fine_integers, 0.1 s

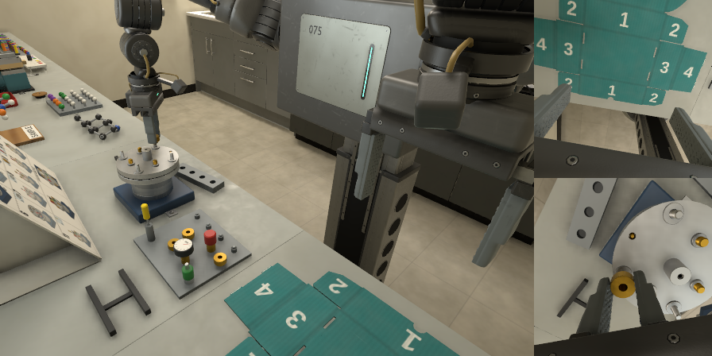R 408 -324 150, 0 0 -100, 62 79 0, 25. L 424 345 324, 0 0 -100, 0 -100 0, 110. Base. Camera 697 438 517, -56 -63 -53, -76 65 3
40813,-32437,14999,10222,29674,39,2472,42372,34523,32355,-31415,-10,-3,11000,0,0,0

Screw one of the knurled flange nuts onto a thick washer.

40827,-32438,14285,10224,29671,34,39,42386,34551,32336,-31418,-11,-3,11000,2,0,2
